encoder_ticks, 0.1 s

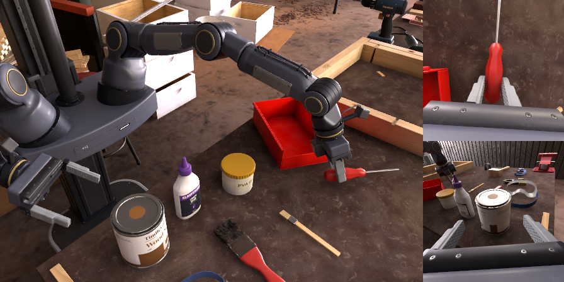R joints 42 25 11 138 116 50 -4, 444 -219 132, 82 48 -31, 50 -87 0, 110. L joints 5 76 -5 22 -22 61 49, 770 300 44, 33 12 -94, 74 -65 18, 31. Torso joints 504. Camera 973 -369 663, -54 56 -63, 73 69 -2
2529,2328,2173,3615,3364,2616,2006,110,2100,2909,1991,2297,1798,2742,2606,31,504

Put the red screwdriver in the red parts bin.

2530,2328,2173,3616,3364,2617,2005,110,2093,2826,2004,2386,1790,2731,2574,0,504
